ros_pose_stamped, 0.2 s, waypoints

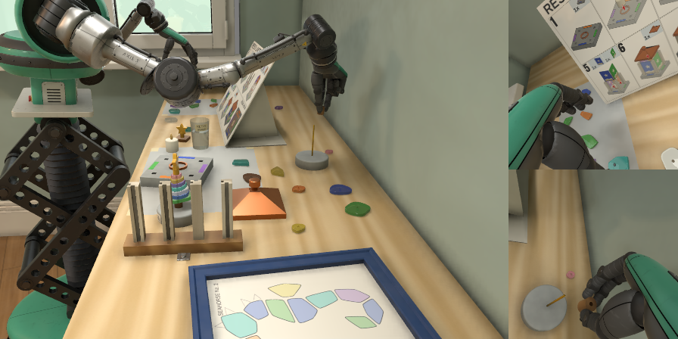R 625 -351 972, -1 0 -100, 72 70 -1, 10, tips 15 34 124, 23 60 125, 6 57 125, -10 43 56, -22 42 51. L 378 268 990, -5 0 -100, -100 0 5, 96, tips 15 12 123, 21 -106 124, 4 -106 125, -13 -107 122, -28 -104 102. Base. Camera 80 -1322 1268, 32 86 -40, 94 -35 0
right_pose: {position: {x: 0.6251, y: -0.3507, z: 0.9721}, orientation: {x: -0.390, y: -0.921, z: 0.003, w: 0.002}}
right_gripper: {position: 0.0095}
right_thumb: {thumb_x: 0.0148, thumb_y: 0.0340, thumb_z: 0.1240}
right_index: {index_x: 0.0231, index_y: 0.0596, index_z: 0.1248}
right_middle: {middle_x: 0.0060, middle_y: 0.0575, middle_z: 0.1252}
right_ring: {ring_x: -0.0100, ring_y: 0.0429, ring_z: 0.0556}
right_little: {little_x: -0.0220, little_y: 0.0421, little_z: 0.0511}
left_pose: {position: {x: 0.3775, y: 0.2680, z: 0.9897}, orientation: {x: 0.707, y: -0.707, z: -0.018, w: 0.017}}
left_gripper: {position: 0.0960}
left_thumb: {thumb_x: 0.0150, thumb_y: 0.0120, thumb_z: 0.1231}
left_index: {index_x: 0.0211, index_y: -0.1057, index_z: 0.1242}
left_middle: {middle_x: 0.0040, middle_y: -0.1062, middle_z: 0.1253}
left_ring: {ring_x: -0.0126, ring_y: -0.1069, ring_z: 0.1215}
left_little: {little_x: -0.0282, little_y: -0.1044, little_z: 0.1022}
base: {forward: 0.0000, left: 0.0000, turn_left: 0.000}

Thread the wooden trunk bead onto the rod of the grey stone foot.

right_pose: {position: {x: 0.6261, y: -0.3425, z: 0.9687}, orientation: {x: -0.377, y: -0.926, z: 0.004, w: 0.002}}
right_gripper: {position: 0.0000}
right_thumb: {thumb_x: 0.0147, thumb_y: 0.0425, thumb_z: 0.1214}
right_index: {index_x: 0.0224, index_y: 0.0561, index_z: 0.1238}
right_middle: {middle_x: 0.0057, middle_y: 0.0538, middle_z: 0.1241}
right_ring: {ring_x: -0.0100, ring_y: 0.0431, ring_z: 0.0553}
right_little: {little_x: -0.0213, little_y: 0.0413, little_z: 0.0507}
left_pose: {position: {x: 0.3774, y: 0.2678, z: 0.9898}, orientation: {x: 0.707, y: -0.707, z: -0.018, w: 0.016}}
base: {forward: 0.0001, left: 0.0000, turn_left: 0.000}
